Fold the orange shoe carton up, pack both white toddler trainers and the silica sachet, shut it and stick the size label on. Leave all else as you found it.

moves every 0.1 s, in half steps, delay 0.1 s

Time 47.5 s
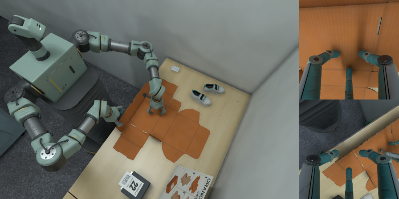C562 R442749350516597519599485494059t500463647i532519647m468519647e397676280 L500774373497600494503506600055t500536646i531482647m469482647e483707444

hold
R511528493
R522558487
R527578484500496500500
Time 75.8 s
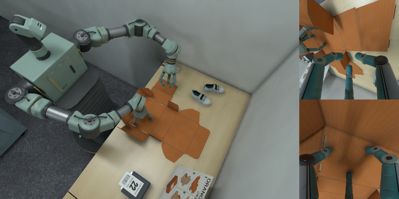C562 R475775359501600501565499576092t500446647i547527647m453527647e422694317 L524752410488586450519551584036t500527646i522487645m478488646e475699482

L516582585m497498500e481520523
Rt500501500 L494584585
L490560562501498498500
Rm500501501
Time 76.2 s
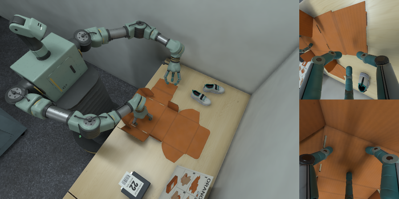C562 R475775359501600501565499576092t500446647i547527646m453527646e422694317 L528763422490586451517550585044t500530647i526485647m474485647e472702485

L497508509
hold
hold
Rt500501500 L496500499
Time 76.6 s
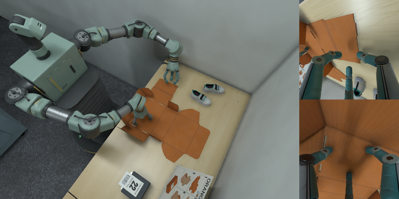C562 R475775359501600501565499576092t500446646i547527646m453527646e422694317 L527767426491586451517550585044t500530647i526485647m474485646e471703487

L497514497
L494528494
Ri500502501 L491528488
L490516486
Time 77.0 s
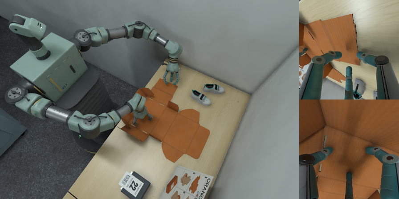C562 R475775359501600501565499576092t500446646i547527646m453527646e422694317 L526770425491586451516550585044t500530647i526485647m474485646e471704487

L490502481
Rm501501501 L490498481
L488494485
L491492488t500497499
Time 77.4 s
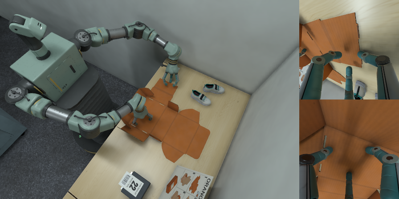C562 R475775359501600501565499576092t500446646i547527646m453527647e422694317 L526771424491587451517550585047t500534647i526485647m474485646e471705487

Rt500502501 L493484491t500495499
L492476493
L491466490t500492498
Ri499503501 L490458488t500491498
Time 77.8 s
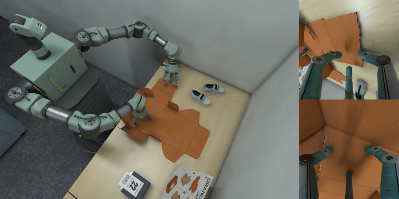C562 R475775359501600501565499576092t500446647i547527647m453527647e422694317 L525769423491587451517549585047t500535648i526485647m474485646e471704487

L487452483t500490498
L484448475497500501500t500489498
Rt500502500 L480448467
L476452461t500489497
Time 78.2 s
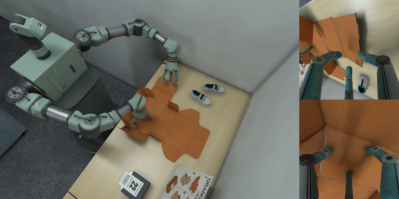C562 R475775359500600501565499576092t500446647i547527647m453527647e422694317 L524761422492587452517549585046t500533647i526485647m474485646e471701489

L472458454t500489497
L470466453t500489497
Rt500501500 L474476454
Rt500501499 L484486469
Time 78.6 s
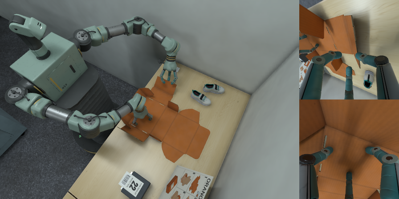C562 R475775359501600501565499576092t500447647i547527647m453527647e422694317 L520753416492587452517549585039t500523644i526485647m474485646e471698489

L506496506t500500501
L528506546t500506502
L533528561t500508502
L528554553
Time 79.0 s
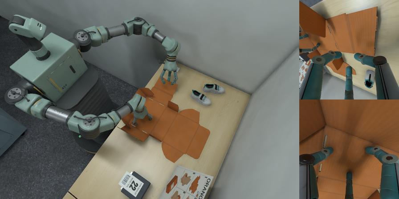C562 R475775359501600501565498576091t500447646i547527647m453527647e422694317 L523755419491586451517550585042t500526646i526485647m474485646e471698489

Rt500499500 L522572540
L518576532
L513554522
L506528513
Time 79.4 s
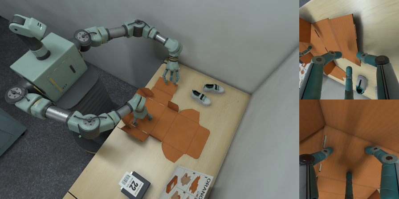C562 R475775359501600501565498576091t500447646i547527647m453527647e422694316 L526767425490586450517551585044t500530646i526485647m474485646e471703488

hold
Rt500499501i499503500
hold
Rt500498501m501501500
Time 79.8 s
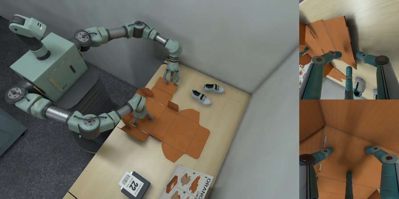C562 R475775359501600501565499576091t500447646i547527647m453527647e422694317 L527768426491586450517550585044t500530646i526485647m474485646e471704488

L509504488498502499500
L527516472496506501500
L526522452493508502500i498501499m502501500
L501516439t500494498i491505496m508505497
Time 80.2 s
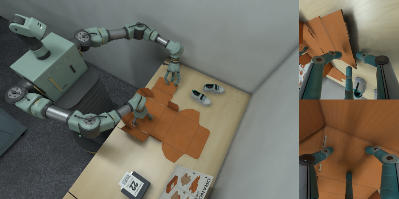C562 R475775359500600500565499576091t500447647i547527646m453527646e422694317 L529769424490586449518552584044t500530646i526485647m474485646e472705485

L477500445497512501500t500496500i496503500m504502500e511504474
L472482466497526501500t500497501m503502501
Rt500497500i499503501m501501501 L480474486496532501500t500498502i500500502m501501502
L489480496t500497501i497501501m503502501
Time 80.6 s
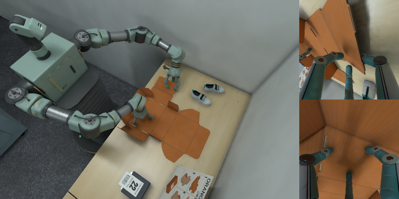C562 R475775359500600500565500576091t500447647i547527646m453527646e422694317 L527769416483584449528554579034t500526647i521488646m478487647e475707478

Lt500495500i496502500m505503500
L496496499500504500500t500494500i495502500m505503500
Lt500500499i495503500m505503500
Rt500497500 Lt500501500i496503500m505503500
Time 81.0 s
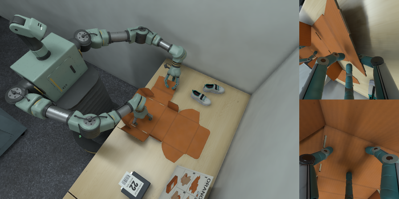C562 R475775359500600501565499576092t500446647i547527647m453527646e422694317 L526768416480584449532555577025t500521647i517490647m483490647e476706477

Li496503500m505503500
Lt500501500i495503500m505503500
L498496499i495502500m505503500
Rm501502501 Li495503500m505503500
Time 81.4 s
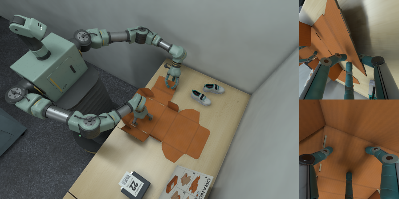C562 R475775359501600501565499576092t500446647i547527647m453527646e422694317 L526768416480584449532555577018t500523647i512493647m488493647e476707477

Li495503500m505503500
Li495503500m506503500
Rt500498500 Li495503499m505503499
Lt500496499i495503497m506503497
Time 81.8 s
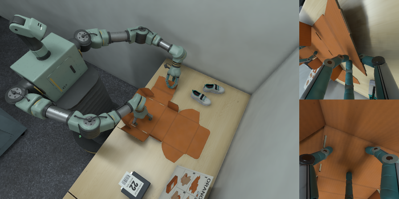C562 R475775359501600501565499576092t500446647i547527647m453527647e422694317 L526768416480584449532555577010t500523647i507496647m494497648e476706477

Lt500487495i485508490m515508489
Rt500499500 Lt500479490i476513481m524513480
Lt500477488i471514476m529515475
Lt500480489
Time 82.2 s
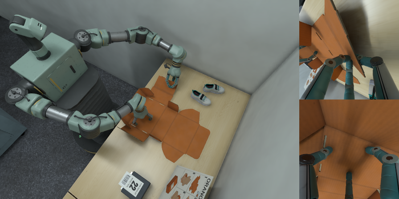C562 R475775359501600501565499576092t500446647i547527647m453527647e422694317 L526768415480583449532555577002t500516644i506499646m496498646e476706477

Ri499503501 L494496494508508496500i471514476
L488488481521526490500t500482490
L481482465534532483500
Rt500499500 L472478454544524478500
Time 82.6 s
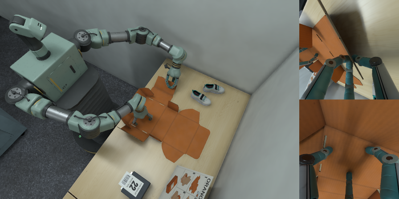C562 R475775359501600501565499576092t500446647i547527647m453527647e422694317 L525767414478587455539550577000t500515644i505499645m495499646e476706475

L469484446551512472500
L464494442556504469500
L466504443553500470500
L468512448546500472500
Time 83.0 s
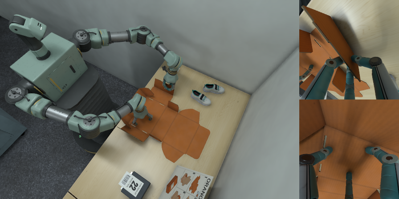C562 R475775359501600501565499576092t500445646i547527647m453527647e422694317 L521764407491598484551519584000t500513643i505500645m495500646e480701471

Rt500500501 L477502464530500481500
Rm502501501 L490478486511500493500
L498450499494500504500
L499432502486500510500
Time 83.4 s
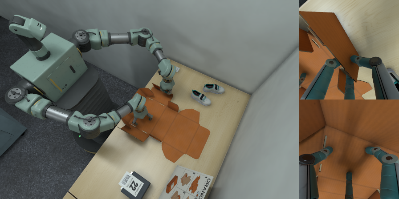C562 R475775359500600501565499576092t500446647i547527647m453527647e422694317 L518762403500600499551501586000t500513643i505500645m495500646e482698464

Rt500500499i499503500 L494426494486500510500
Rt500502499i496499500m504498500 L488428481
Rt500506499i492496499m508495499 L478430466497500501500
L469436450503500497500
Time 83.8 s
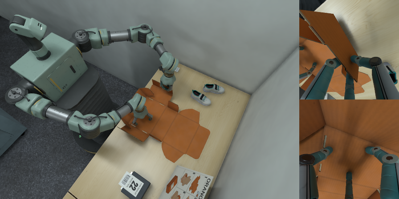C562 R475775359501600501565499576092t500446646i547527646m453527647e422694317 L517752401496600493551508586000t500513643i505500645m495500646e482694465

Rt500505500i494497500m506497500 L459442436508500495500
Rt500503501i497498501m503499501 L452452421511500493500
Ri498499501m502500501 L445466412514500492500
Rt500501501i499500501m501500501 L441482406m529514475
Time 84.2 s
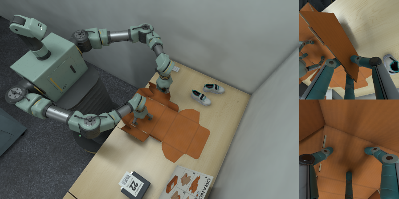C562 R475775359500600501565499576088t500447646i545526646m455525646e422694317 L511743390499600497551503586000t500513643i505500645m495500646e484688459

Rt500501500i500500501 L441498406508500496500
Rm500500501 L443514411
Rt500500499
L492500493
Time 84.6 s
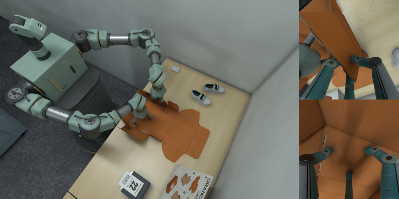C562 R475775359500600501565499576088t500447647i545526646m455526646e422694317 L502743375502600502551497586000t500513643i505500645m495500646e486685445

Ri501501500m499501500 L519488537497500501500t500486493i475512480m526513479
L534484564495500502500t500492498i487505490m514505490
Rt500500501 L537482569t500506503i508493500m493493499
R494512498m499501501 L534478564497500503500t500510504i515489501m486489501
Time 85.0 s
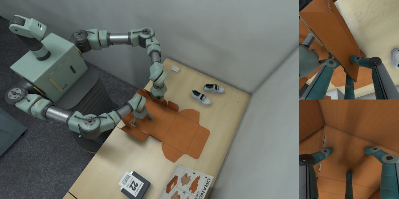C562 R475775359501600501565499576088t500447646i545526646m455526646e422694317 L505742380502600501551499586000t500512643i505498646m494498646e486685447

L527456548
L517422530t500511502i514492502m486492502
L508416514t500506501
L501438503t500504500
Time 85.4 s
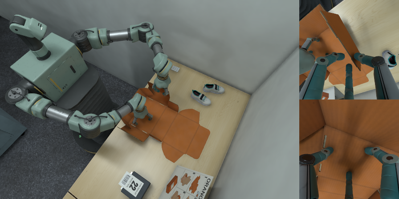C562 R475775359500600500565499576088t500447646i545526646m455526646e422694317 L509734388500600499551500586031t500525647i520488647m480488647e485682454

Rt500499500 Li502499500
hold
hold
hold
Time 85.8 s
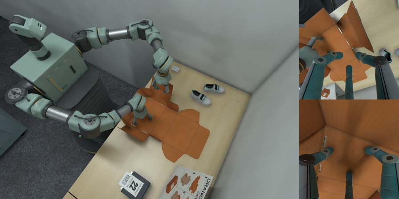C562 R475775359501600500565499576088t500448646i545526646m455526646e422694317 L509729388500600500551500586037t500527647i523487647m477487647e485677454

L530502475498500493500t500497499i496502499m504502499
L565506451497500486500t500493498i492504497m508505497
L589510432494500481500t500498499i498501499m503502499
L592516429495500479500t500496499i495503498m505503498
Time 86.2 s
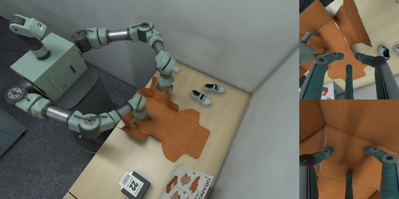C562 R475775359501600500565499576088t500448646i545526646m455526646e422694317 L518730382506600498551499586026t500522645i518489645m482490645e486679447

L574540444495500483500t500502501i503498501m497498501
L550568463496500488500
L526596482i503498502
L509610493498500495500t500498500i499501501m501500501
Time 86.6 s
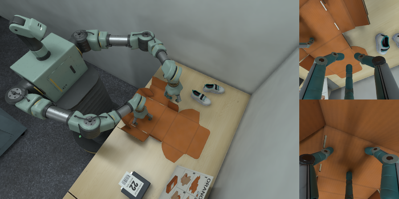C562 R475775359501600500565499576088t500448646i545526646m455526646e422694317 L529739375513599496551497586031t500524646i520488646m480488646e486686438

R494516498 L501604498t500496499i496503499m505503499
R494520498 L498590499t500498500i498501500m502501500
R494524498 L499578497t500496499i494504498m506504498
R494528498 L499570497t500501501i501499501m499500501
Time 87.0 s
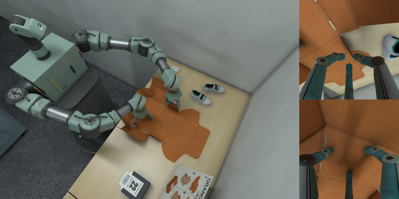C562 R475775359501600500565499576088t500447646i545526646m455526646e422694317 L529756374514599495551497586024t500521646i517490646m483490646e485696438

L499550497t500501501
Lm497498501
hold
Lt500496500i497502500m504502500
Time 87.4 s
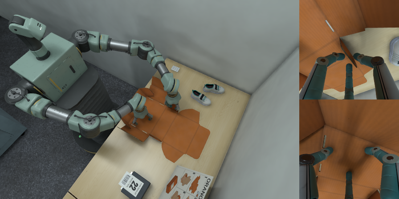C562 R475775359501600500565499576088t500447646i545525645m455525646e422694318 L529762374514599495551497586026t500521647i518489647m482490646e485700437

Lt500495500i496503500m504502500
Lt500494500i496503500
Lt500495500i496503500m504503500
Lt500495500i495503500m504502500
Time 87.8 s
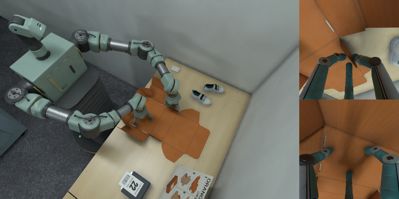C562 R475775359501600500565499576088t500447646i545525645m455525646e422694318 L529762374514599495551497586017t500516647i515492647m485492646e485700437

Lt500494500m504502500
Lt500494500i495503500m505502500
Lt500494500i495503500m504503500
Lt500500499i495503500m504503500
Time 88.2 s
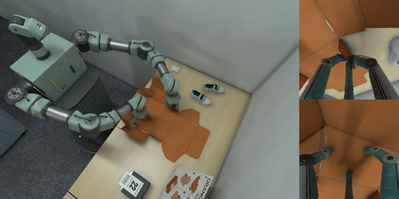C562 R475775359501600500565499576088t500447646i545525645m455525646e422694318 L529762374514599495551497586006t500510648i510494648m490494647e485700437

Li494504499m500501499
L498500499t500493497i493505496m506504497
Lt500482492i483510488m517510489
Lt500474486i475515478m526515480
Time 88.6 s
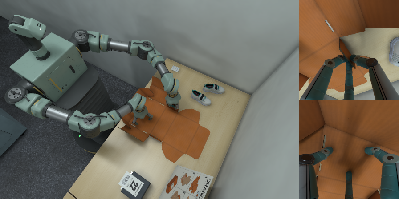C562 R475775359501600500565499576088t500447646i545525645m455525646e422694318 L529762374514599495551497586002t500511647i506495647m492495646e485700437

Lt500474483i472518474m528517476
hold
Li474518476
Lt500475484
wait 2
L495496496
L491492495
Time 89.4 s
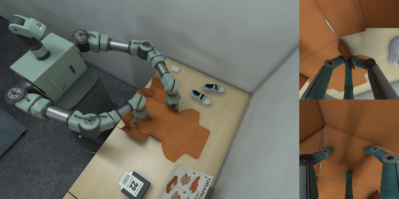C562 R475775359501600500565499576088t500447646i545525645m455525646e422694318 L529762374514599495551497586000t500508647i505495646m494495646e485700437

L486488497
L480484503
L473478509499500497500
L467476516
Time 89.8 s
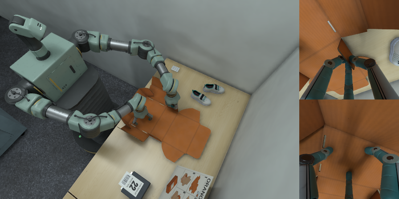C562 R475775359501600500565499576088t500447646i545525645m455525646e422694318 L527761374514599495551497586000t500508647i505495646m495495646e485699438

L461476520
L455478524
L450482526500500500500
L445486529498500499500
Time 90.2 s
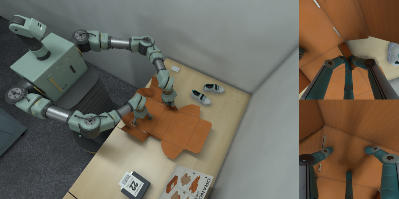C562 R475775360501600500565499576088t500447646i546525645m456525646e422694318 L521758378516599495551496586000t500508647i505495646m495495645e485697447

L442494530
L442500530t500475483
L445510529504500508500
L448518526509500516500
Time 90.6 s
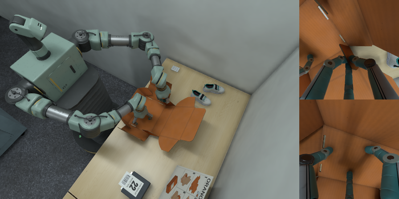C562 R475775360501600500564499577088t500447646i547524645m457526645e422694318 L513758383518598494551496586000t500508647i505495646m495496645e484697455

L456522522515500524500
L464526517517500530500
L474530512517500530500
L480536508514502526500
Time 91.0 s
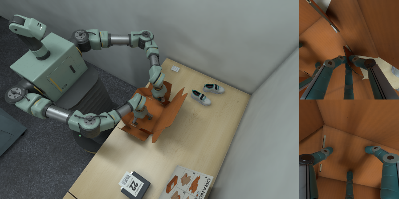C562 R475775360501600500564499577088t500447646i547524645m457527645e422694318 L507760387508600499551496586000t500508647i505495646m495496645e484697455

L488540504512502519500
L493546502m525516478
L500550500505500508500t500476484
L506552500504500506500
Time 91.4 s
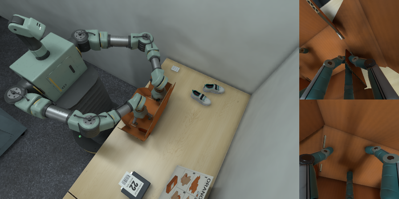C562 R475775360501600500564499577088t500448646i547526645m457527646e422695318 L503765388496600506552497586000t500507646i505494646m496495645e484699450

L509544499
hold
hold
Li473519476
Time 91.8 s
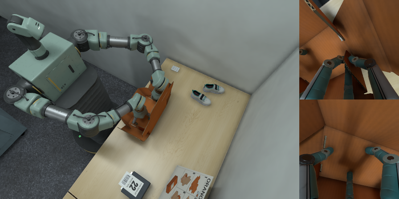C562 R475775360501600500564499577088t500448646i546526645m456528646e423695318 L503767388495600506552497586000t500507646i505493646m496495644e484700449

hold
hold
R497482497t500498501m497499501e500476494
R497434497t500495501i503502502m495501501
R499388496t500493500i506503501m493501500
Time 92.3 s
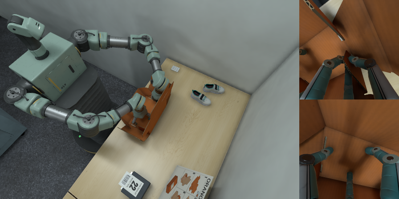C562 R474774359500600500564500577091t500447647i546527646m454528647e423694318 L503767388495600506552497586000t500507646i505493646m496495644e484700449

R501358496t500494500i506503500m494503500
R498354499
R492358497501498498500t500498500
R463382484503494492500
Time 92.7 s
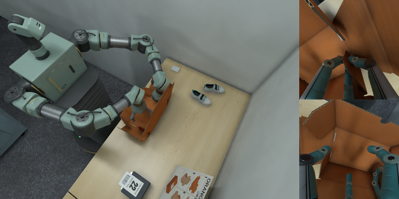C562 R475752359501600500565499576104t500440647i552530646m448530647e422679315 L504768387495600506552497586000t500507645i505493646m496494644e484700449

R429408468507488486500
R398430454510484478500
R381442446511480474500
R378448443511480474500
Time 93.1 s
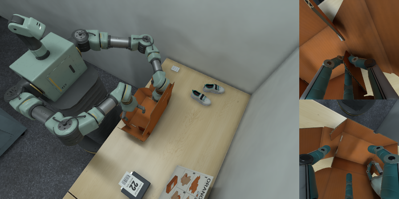C562 R463736354510599504559491580105t500440647i552530646m448530647e414666302 L504768387495600506552497586000t500507645i505493646m496494644e484700449

R381458435511482476500
R393474420508488484500
R406494402
R418510391
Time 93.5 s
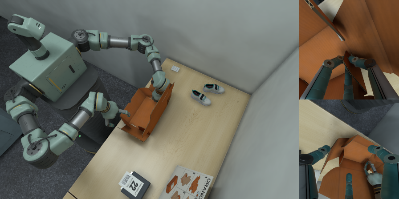C562 R444730343522597511549479584105t500440647i552530646m448530647e395663281 L504768387495600506552497586000t500507645i505493646m496494644e484700449

R425526390
R440556408
R459588432
R483616470
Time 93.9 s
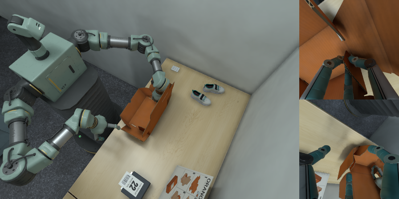C562 R432735325523597512549478585105t500440647i552530646m448530647e375668267 L504768387495600506552497586000t500507645i505493646m496494644e484700449

R500622500
R506590513
R507548511
hold
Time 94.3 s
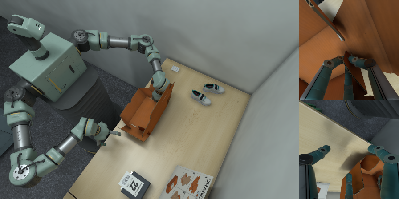C562 R431753324522597512549479585105t500440647i552530646m448530647e373682265 L504768387495600506552497586000t500507645i505493646m496494644e484700449

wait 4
R502500501
R504500501
hold
hold
hold
R517486536495498483500
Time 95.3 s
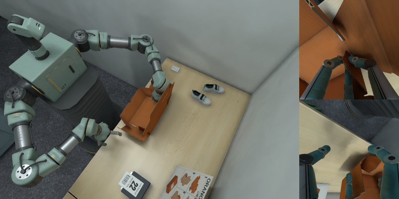C562 R431754324522597512549478585105t500440647i552530646m448530647e374684265 L504768387495600506552497586000t500507645i505493646m496494644e484700449

R533476572491498467500
R545482604484498456500
R550498614479500454500
R547514611477500458500
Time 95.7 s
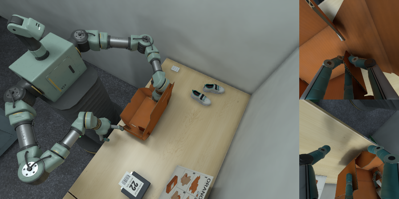C562 R436752333536593507545476586105t500440647i552530646m448530647e381684269 L504768387495600506552497586000t500507645i505493646m496494644e484700449

R541522598478500460500
R531522573482500468500m501501500
R525518548487500476500
R537510520500498489500
